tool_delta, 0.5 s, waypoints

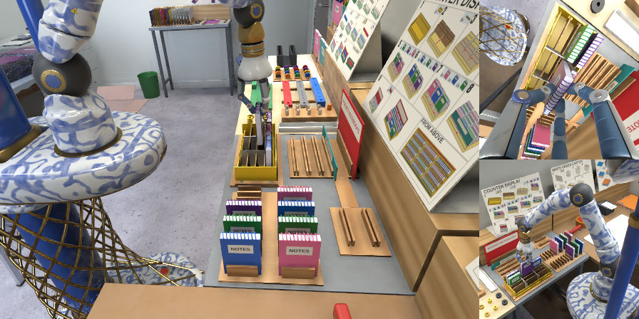R 32 345 783, 6 100 0, 99 -6 -9, 19, tips 0 -15 148, 16 11 147, -16 11 148. Base. Camera 507, -3 55 83, 100 6 0

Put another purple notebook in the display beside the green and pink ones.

R497498512498499500485t500517491i495488496m505489496 B500500500
